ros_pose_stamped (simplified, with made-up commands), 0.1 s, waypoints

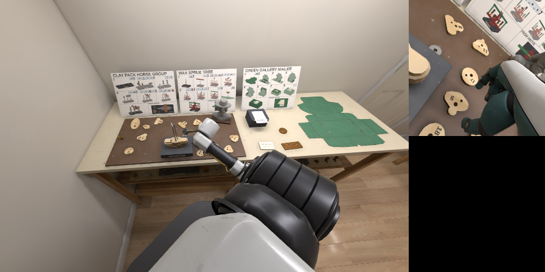R 407 -408 72, -1 0 -100, 80 -60 0, 36, tips 15 12 125, 15 82 125, 7 44 74, -10 40 66, -21 39 60. Base. Head -45 50. Camera 45 -59 694, 45 -45 -77, -71 -71 0
pose: {position: {x: 0.4066, y: -0.4078, z: 0.0718}, orientation: {x: -0.895, y: -0.446, z: 0.002, w: 0.002}}
gripper: {position: 0.0355}
thumb: {thumb_x: 0.0146, thumb_y: 0.0122, thumb_z: 0.1246}
index: {index_x: 0.0148, index_y: 0.0819, index_z: 0.1255}
middle: {middle_x: 0.0066, middle_y: 0.0435, middle_z: 0.0740}
ring: {ring_x: -0.0099, ring_y: 0.0404, ring_z: 0.0661}
little: {little_x: -0.0214, little_y: 0.0389, little_z: 0.0595}
base: {forward: 0.0000, left: 0.0000, turn_left: 0.000}
head: {pan: -0.787, tilt: 0.871}

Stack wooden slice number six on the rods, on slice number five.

pose: {position: {x: 0.4130, y: -0.3979, z: 0.0449}, orientation: {x: -0.879, y: -0.476, z: 0.001, w: 0.000}}
gripper: {position: 0.0359}
thumb: {thumb_x: 0.0147, thumb_y: 0.0119, thumb_z: 0.1246}
index: {index_x: 0.0148, index_y: 0.0824, index_z: 0.1255}
middle: {middle_x: 0.0066, middle_y: 0.0431, middle_z: 0.0727}
ring: {ring_x: -0.0099, ring_y: 0.0405, ring_z: 0.0655}
little: {little_x: -0.0212, little_y: 0.0389, little_z: 0.0596}
base: {forward: -0.0006, left: -0.0005, turn_left: 0.000}
head: {pan: -0.771, tilt: 0.873}
